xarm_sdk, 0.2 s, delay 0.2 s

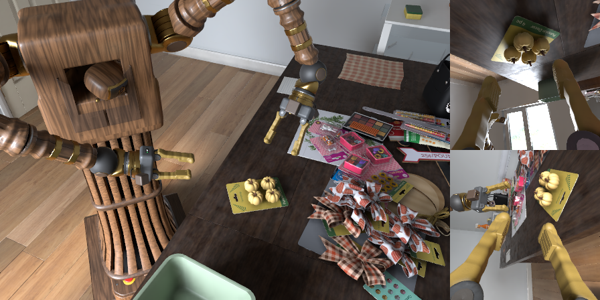R 382 166 119, 21 95 -22, -3 -21 -98, 40. L 395 436 122, 34 -55 -77, 84 54 -1, 70. Camera 1084 17 787, -71 26 -65, 35 94 -1
right.set_servo_cartesian([382.0, 166.0, 119.3, -102.5, -0.8, -12.4])
right.set_gripper_position(336)
left.set_servo_cartesian([395.3, 435.9, 121.9, -179.4, 40.0, 122.9])
left.set_gripper_position(599)

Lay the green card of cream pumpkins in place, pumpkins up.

right.set_servo_cartesian([382.1, 166.0, 119.1, -102.5, -0.8, -12.5])
left.set_servo_cartesian([392.0, 442.0, 136.9, -179.0, 40.0, 122.9])
